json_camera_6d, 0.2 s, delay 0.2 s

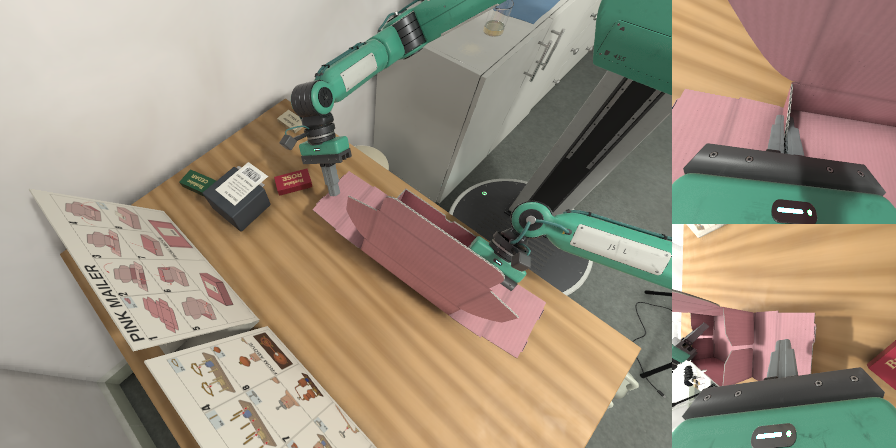R -5 -80 816, 22 89 40, -79 -8 61, 0. L 275 155 738, -50 79 36, -78 -59 22, 2. Base. Camera 770, -6 -49 -87
{"right": {"position": [-0.005, -0.080, 0.816], "rotation": [-0.575, 0.450, -0.684, -0.789, -0.081, 0.610], "gripper": 0.000}, "left": {"position": [0.275, 0.155, 0.738], "rotation": [-0.381, 0.168, -0.909, -0.778, -0.590, 0.217], "gripper": 0.002}, "base": [0.000, 0.000, 0.000]}

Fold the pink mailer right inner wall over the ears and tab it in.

{"right": {"position": [-0.064, -0.072, 0.860], "rotation": [-0.559, 0.316, -0.767, -0.794, 0.062, 0.605], "gripper": 0.000}, "left": {"position": [0.275, 0.160, 0.746], "rotation": [-0.370, 0.171, -0.913, -0.777, -0.595, 0.204], "gripper": 0.000}, "base": [0.000, 0.000, 0.000]}
